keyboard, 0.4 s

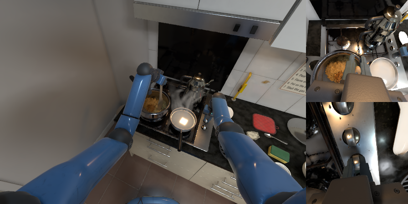R 386 824 530, 0 100 0, 90 0 -44, 16. L 62 546 620, 44 74 52, 77 0 -64, 14. Base. Head 0 50. Camera 911, 0 77 64, 100 0 0

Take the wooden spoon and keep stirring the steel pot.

R> z18 L> x13
